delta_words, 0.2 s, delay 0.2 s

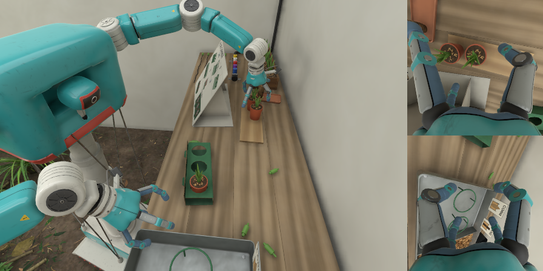R -115 476 262, 59 79 17, 74 -43 -52, 85, tips 0 -49 123, 50 0 123, 0 49 123, -50 0 123. L 227 511 867, 18 97 17, 73 -2 -68, 102, tips 0 58 123, 95 0 110, 0 -58 123, -96 0 108. Camera 656, -1 65 76, 100 1 0

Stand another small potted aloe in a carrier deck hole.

R right 0 open 1t500501499i500500500r500500500 L down 6 tipaway 0 close 9t500492500i502500498m500508500r500500500
